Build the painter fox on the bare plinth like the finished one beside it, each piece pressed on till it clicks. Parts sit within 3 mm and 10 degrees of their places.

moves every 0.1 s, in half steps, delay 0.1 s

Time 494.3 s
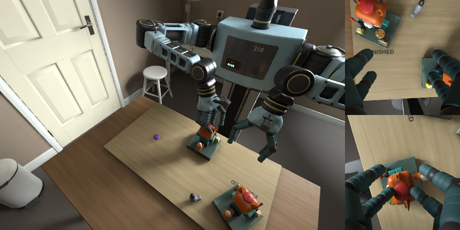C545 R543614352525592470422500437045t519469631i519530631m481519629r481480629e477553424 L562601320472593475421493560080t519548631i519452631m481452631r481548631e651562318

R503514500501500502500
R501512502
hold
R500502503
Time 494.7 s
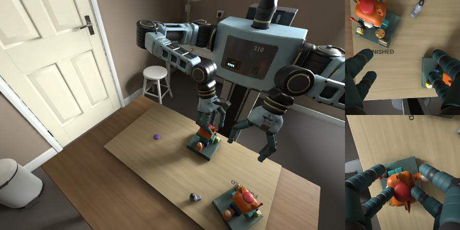C545 R543615352524592470422500437045t519469631i519530631m481520629r481481629e477554423 L562601320472593475421493560080t519548631i519452631m481452631r481548631e651562318

R500494503
R500492503
R500492503
R500492503
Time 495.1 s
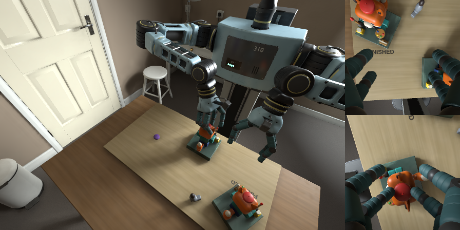C545 R543614352524592470422500437045t519469631i519530631m481520629r481481629e477554423 L562601320472593475421493560080t519548631i519452631m481452631r481548631e651562318

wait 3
Rm500491496
R500498503m500491497
hold
hold
R500494503
R500490503
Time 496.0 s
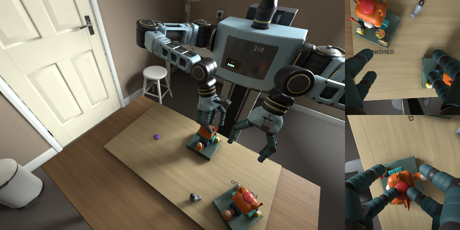C545 R543613352524592470422500437045t519469631i519530631m481514628r481486627e477553424 L562601320472593475421493560080t519548631i519452631m481452631r481548631e651562318

R500486503
R500484503
hold
hold
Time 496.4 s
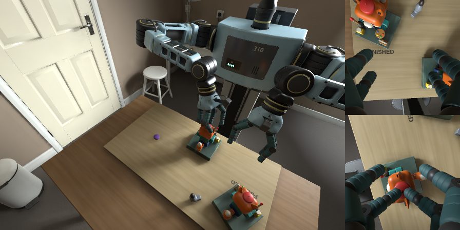C545 R542611352524592470422500437045t519469631i519530631m481508626r481493625e477553424 L562601320472593475421493560080t519548631i519452631m481452631r481548631e651562318

R501498502
hold
hold
Rt500498501i500503501m500526506r500473507
hold
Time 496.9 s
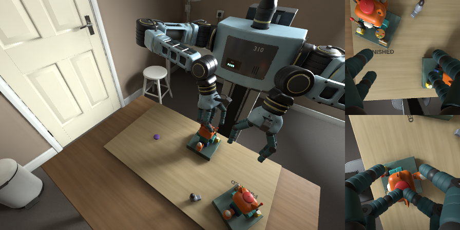C545 R543611352524592470422500437047t519468631i519531631m481511627r481489626e477552424 L562601320472593475421493560080t519548631i519452631m481452631r481548631e651562318

Rt500499500i500502500
Rr500490501
hold
hold
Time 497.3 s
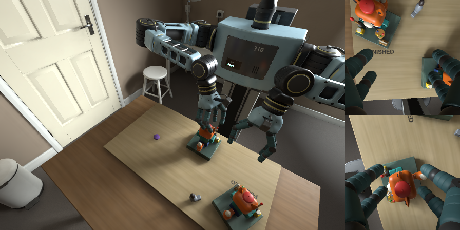C545 R543611352524592470422500437049t519467631i519533631m481533631r481467631e477552424 L562601320472593475421493560080t519548631i519452631m481452631r481548631e651562318

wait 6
R500502503
R500510503
R500516503e498500501
R500520503
R500516503
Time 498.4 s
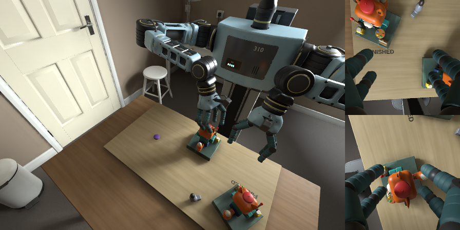C545 R542612352524592470422500437049t519467631i519533631m481533631r481467631e477553424 L562601320472593475421493560080t519548631i519452631m481452631r481548631e651562318

hold
hold
hold
hold
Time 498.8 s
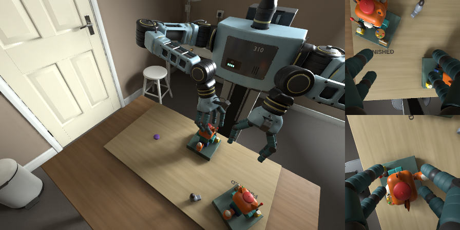C545 R542614352524592470422500437049t519467631i519533631m481533631r481467631e477553424 L562601320472593475421493560080t519548631i519452631m481452631r481548631e651562318

Rm500488500r500511500
Rm500484498r500516498
Rm500483496r500517496
Rm500483495r500517495
Rm500484494r500516494
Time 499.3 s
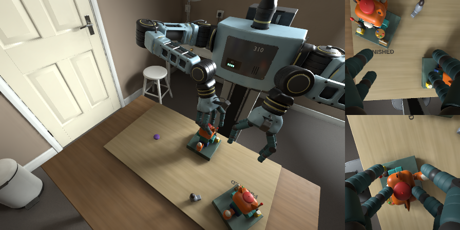C545 R542614352524592470422500437049t519467631i519533631m481521630r481479630e477553424 L562601320472593475421493560080t519548631i519452631m481452631r481548631e651562318

Rm500484494r500516494
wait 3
R501504502
R503508500501500502500
R503514500
R503518500
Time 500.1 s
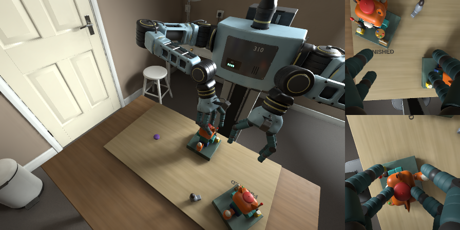C545 R543615352524592470422500437049t519467631i519533631m481520630r481480629e477553424 L562601320472593475421493560080t519548631i519452631m481452631r481548631e651562318

hold
hold
R501502502
R500492503
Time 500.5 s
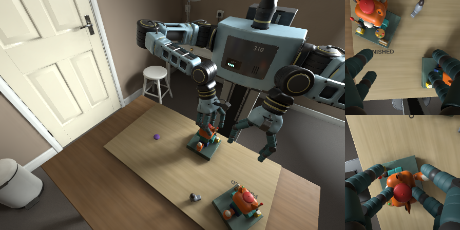C545 R543616352523593471422500437049t519467631i519533631m481520629r481480629e478553423 L562601320472593475421493560080t519548631i519452631m481452631r481548631e651562318

R500488503
R500488503
hold
hold
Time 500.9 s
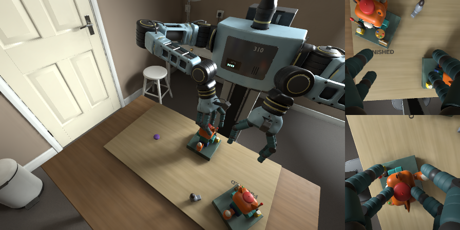C545 R542615352524593471422500437049t519467631i519533631m481520630r481480629e478553423 L562601320472593475421493560080t519548631i519452631m481452631r481548631e651562318

Rr500516494
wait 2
R500496503m500492497r500508497
R500498503m500499500r500499500
Rt500498500i500502500m500502500r500498500
R501496504t500495500i500505500m500504500r500496500
R501482504t500489500i500511500m500517500r500483500
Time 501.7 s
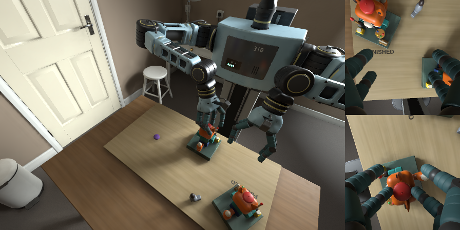C545 R542614352524593470422500437051t519466631i519534631m481522630r481477630e477553423 L562601320472593475421493560080t519548631i519452631m481452631r481548631e651562318

R497464505t500488500i500513500m500523501r500478501
R480448516t500492500i500508500
R459440531t500497500
R432444553
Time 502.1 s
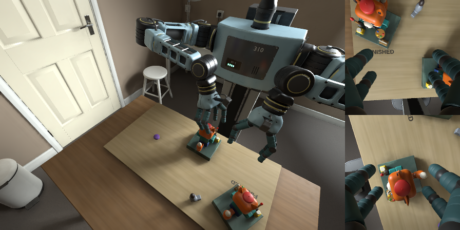C545 R542610353524593471422500437074t519455631i519545631m481541631r481459631e477551425 L562601320472593475421493560080t519548631i519452631m481452631r481548631e651562318

R411456568r500498500
R406472572e473508615
R412484567e481510609 L500498503
R432494553
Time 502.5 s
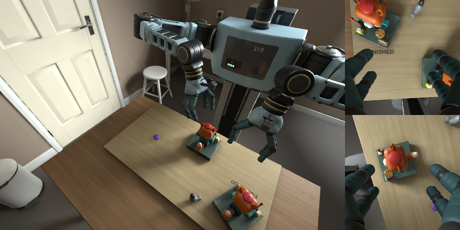C545 R529602362524592470422500437075t519454631i519545631m481545631r481455631e472551442 L562601320472593475421492560080t519548631i519452631m481452631r481548631e651562318

R451498538
R472502523
hold
R497500505
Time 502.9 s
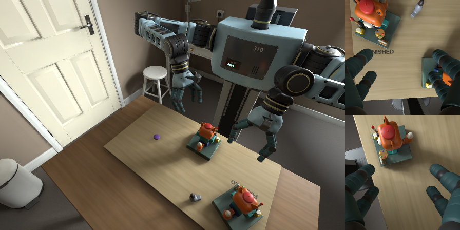C545 R519601369524592470422500437075t519454631i519545631m481545631r481455631e471553454 L562601320472593475421493560080t519548631i519452631m481452631r481548631e651562318

hold
hold
hold
hold
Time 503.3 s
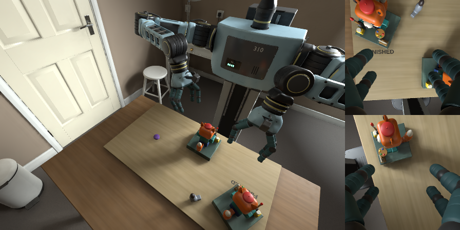C545 R518601370524593471422500437075t519454631i519545631m481545631r481455631e471553454 L562601320472593475421493560080t519548631i519452631m481452631r481548631e651562318

hold
hold
hold
hold
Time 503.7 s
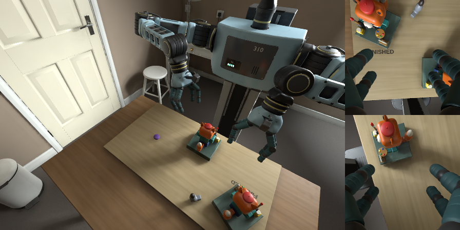C545 R518601370524593471422500437075t519454631i519545631m481545631r481455631e471553454 L562601320472593475421493560080t519548631i519452631m481452631r481548631e651562318

done
